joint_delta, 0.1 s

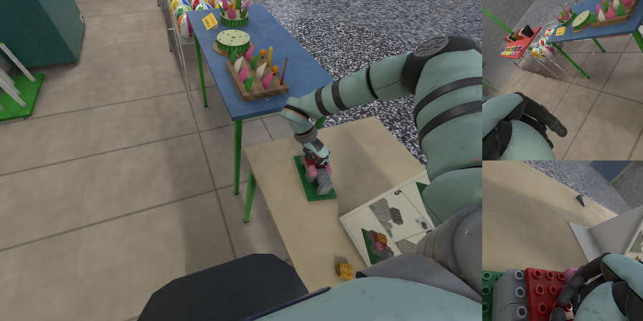R joints 88 58 -121 88 -106 96 -24, 398 -372 48, 0 -4 -100, -81 -59 2, 0, tips 15 29 88, 17 47 90, 6 37 55. L joints 146 131 -109 127 133 -96 39, 329 399 410, 0 0 -100, -96 29 0, 28, tips 13 -11 104, 13 -67 105, 5 -37 62. Torso joints 272. Base. Camera 109 -18 608, 53 -19 -83, -29 -96 3

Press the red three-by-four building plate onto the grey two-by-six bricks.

R478487503480502485499501t500503500i500498500m500500500 L501492501500500501506499i500500500m500500499 T499 B500500500
